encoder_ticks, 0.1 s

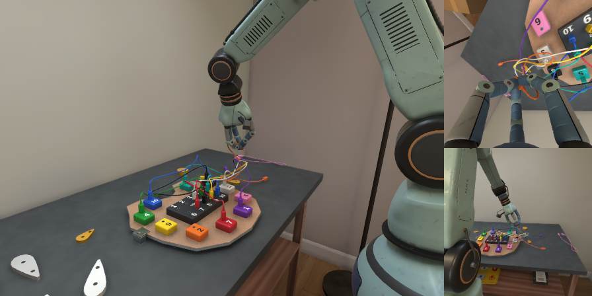R joints 1 10 111 -31 52 -3, 414 -110 940, 0 -41 -91, 92 35 -16, 2, tips 0 -6 143, 10 3 144, -10 2 144. Torso joints 189. Base. Camera 34 569 1143, 53 -80 -27, -83 -56 3
2057,2163,3310,1691,2644,2015,2,0,-6,143,10,3,144,-10,2,144,189,0,0,2048

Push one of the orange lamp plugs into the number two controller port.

2026,2148,3320,1696,2616,2138,22,0,8,134,-23,-9,118,23,-9,118,189,0,0,2048
